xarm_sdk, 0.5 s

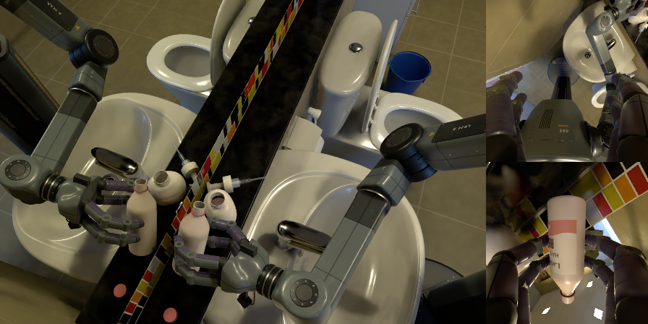R 695 -408 115, 60 -76 -27, 75 40 52, 54, tips 22 -36 175, 22 37 176, -22 36 175, -22 -37 175. L 368 -51 523, 0 0 -100, 0 -100 0, 151, tips 22 88 176, 22 -88 176, -22 -88 176, -22 88 176. Camera 647 -156 856, -14 -46 -88, -93 37 -4
right.set_servo_cartesian([695.2, -408.2, 115.3, 116.8, 54.0, 60.3])
right.set_gripper_position(302)
right.move_thumb(22.1, -35.9, 175.3)
right.move_index(22.1, 37.0, 175.6)
right.move_middle(-22.1, 36.4, 175.4)
right.move_ring(-22.1, -36.6, 175.2)
left.set_servo_cartesian([367.9, -51.5, 522.6, 180.0, 0.1, 0.0])
left.set_gripper_position(850)
left.move_thumb(22.1, 87.6, 175.9)
left.move_index(22.1, -87.6, 175.9)
left.move_middle(-22.1, -87.6, 175.9)
left.move_ring(-22.1, 87.7, 175.9)

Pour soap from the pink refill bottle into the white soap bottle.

right.set_servo_cartesian([687.4, -414.1, 127.2, 108.8, 36.3, 54.4])
right.set_gripper_position(220)
right.move_thumb(22.1, -21.0, 171.7)
right.move_index(22.1, 13.9, 169.9)
right.move_middle(-22.1, 14.3, 169.7)
right.move_ring(-22.1, -14.7, 169.6)
left.set_servo_cartesian([366.7, -51.6, 522.8, 180.0, 0.0, 0.0])
